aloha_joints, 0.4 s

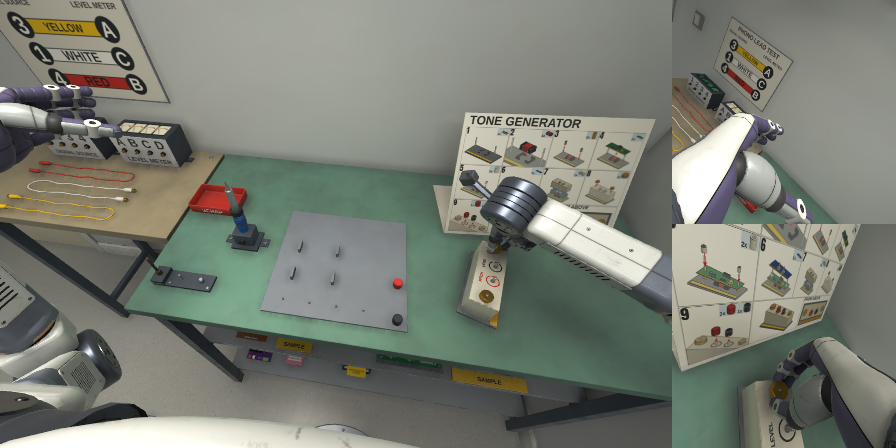R joints 59 49 -71 108 34 -102 104, 551 -290 929, 0 0 -100, 60 -80 0, 17, tips 15 30 124, 24 61 125, 6 62 125, -10 43 56, -22 42 51. L joints 17 33 46 140 53 -94 77, 443 400 1247, 76 -56 -33, -61 -79 -6, 96, tips 15 12 123, 21 -106 124, 4 -106 125, -13 -107 122, -28 -104 102. Torso joints 739. Base. Camera 127 12 1446, 64 10 -76, 15 -99 0
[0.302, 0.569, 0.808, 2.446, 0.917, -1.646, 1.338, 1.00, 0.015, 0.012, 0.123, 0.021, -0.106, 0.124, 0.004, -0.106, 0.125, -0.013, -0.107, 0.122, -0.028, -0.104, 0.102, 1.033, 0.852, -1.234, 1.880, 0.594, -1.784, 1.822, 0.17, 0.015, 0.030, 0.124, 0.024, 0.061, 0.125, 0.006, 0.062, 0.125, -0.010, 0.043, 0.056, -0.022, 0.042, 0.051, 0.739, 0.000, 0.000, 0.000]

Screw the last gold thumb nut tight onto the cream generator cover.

[0.302, 0.568, 0.809, 2.446, 0.919, -1.646, 1.338, 1.00, 0.015, 0.012, 0.123, 0.021, -0.106, 0.124, 0.004, -0.106, 0.125, -0.013, -0.107, 0.122, -0.028, -0.104, 0.102, 1.030, 0.819, -1.221, 1.851, 0.597, -1.853, 1.891, 0.02, 0.017, 0.045, 0.120, 0.022, 0.056, 0.123, 0.006, 0.054, 0.122, -0.010, 0.043, 0.056, -0.022, 0.042, 0.050, 0.739, 0.000, 0.000, 0.000]
